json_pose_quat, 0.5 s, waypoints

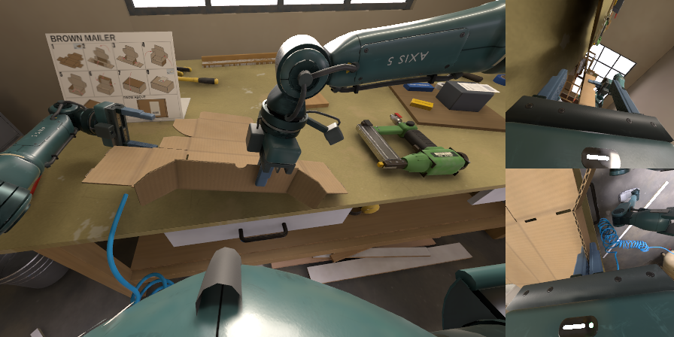R 360 -56 126, 1 21 -98, -100 1 0, 3. L 572 211 109, -18 -97 -19, 16 -22 96, 80. Base. Head -7 46. Camera 109 -10 414, 69 -8 -72, -12 -99 0
{"right": {"position": [0.360, -0.056, 0.126], "rotation": [0.077, -0.700, 0.706, 0.073], "gripper": 0.003}, "left": {"position": [0.572, 0.211, 0.109], "rotation": [0.626, 0.770, 0.006, -0.123], "gripper": 0.080}, "base": [0.000, 0.000, 0.000], "head": [-0.120, 0.797]}

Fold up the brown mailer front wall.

{"right": {"position": [0.361, -0.056, 0.125], "rotation": [0.078, -0.701, 0.705, 0.075], "gripper": 0.000}, "left": {"position": [0.572, 0.209, 0.099], "rotation": [0.624, 0.771, 0.008, -0.123]}}
